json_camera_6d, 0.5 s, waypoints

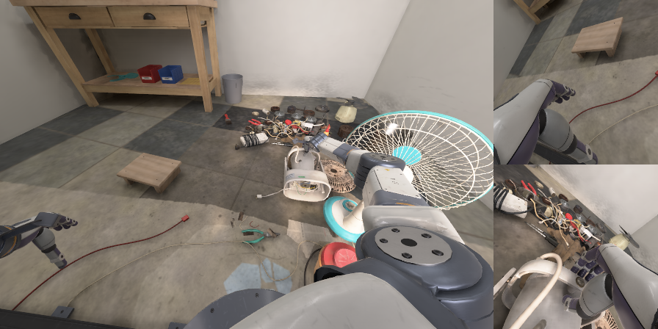R 340 -82 968, 4 55 84, 16 -83 53, 38, tips 15 20 124, 21 72 125, 4 73 125, -12 73 122, -27 76 109. L -475 203 433, 0 74 67, 50 58 -64, 96, tips 15 12 123, 21 -106 124, 4 -106 125, -13 -107 122, -28 -104 102. Base. Head -30 42. Camera 772, 0 -74 -67
{"right": {"position": [0.340, -0.082, 0.968], "rotation": [-0.986, -0.111, 0.122, 0.159, -0.830, 0.535], "gripper": 0.038, "thumb": [0.015, 0.020, 0.124], "index": [0.021, 0.072, 0.125], "middle": [0.004, 0.073, 0.125], "ring": [-0.012, 0.073, 0.122], "little": [-0.027, 0.076, 0.109]}, "left": {"position": [-0.475, 0.203, 0.433], "rotation": [0.867, -0.334, 0.370, 0.499, 0.581, -0.643], "gripper": 0.096, "thumb": [0.015, 0.012, 0.123], "index": [0.021, -0.106, 0.124], "middle": [0.004, -0.106, 0.125], "ring": [-0.013, -0.107, 0.122], "little": [-0.028, -0.104, 0.102]}, "base": [0.000, 0.000, 0.000], "head": [-0.522, 0.734]}

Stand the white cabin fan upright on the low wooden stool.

{"right": {"position": [0.340, -0.082, 0.968], "rotation": [-0.986, -0.111, 0.123, 0.160, -0.830, 0.534], "gripper": 0.025, "thumb": [0.015, 0.025, 0.124], "index": [0.021, 0.063, 0.125], "middle": [0.004, 0.065, 0.125], "ring": [-0.012, 0.063, 0.122], "little": [-0.027, 0.067, 0.109]}, "left": {"position": [-0.475, 0.203, 0.433], "rotation": [0.867, -0.335, 0.370, 0.499, 0.581, -0.643], "gripper": 0.096, "thumb": [0.015, 0.012, 0.123], "index": [0.021, -0.106, 0.124], "middle": [0.004, -0.106, 0.125], "ring": [-0.013, -0.107, 0.122], "little": [-0.028, -0.104, 0.102]}, "base": [0.000, 0.000, 0.000], "head": [-0.520, 0.734]}
